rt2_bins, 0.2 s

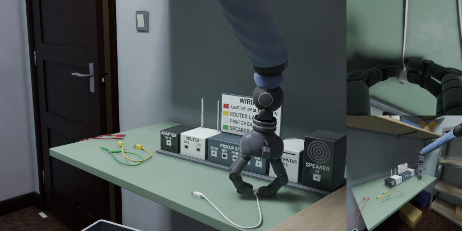R 771 -478 7, -4 7 -100, -73 68 8, 12, tips 0 -18 158, 15 16 159, -15 17 160. Base. Camera -67 -1240 474, 58 78 -22, 80 -60 0

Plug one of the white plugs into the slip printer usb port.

0 127 129 126 120 119 128 237 128 127 129 128 130 129 128 129 129 128 128 128
